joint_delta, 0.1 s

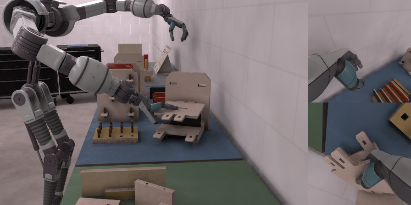R joints 84 61 -103 84 9 -8 -98, 855 -442 135, 97 24 8, 7 8 -99, 7, tips 21 44 153, 33 70 154, 8 72 154. L joints 129 60 -122 85 117 -38 22, 812 355 415, -1 -47 -88, -100 2 -1, 42, tips 21 -27 153, 34 -89 154, 9 -89 154. Torso joints 542. Base. Camera 961 -1846 565, -14 95 -26, 99 14 -1

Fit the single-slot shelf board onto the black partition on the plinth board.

R497499505501498501501493t503525490i498489496m499485493 L500501500500500500499501t500500500i500500500m500500501 B500500500
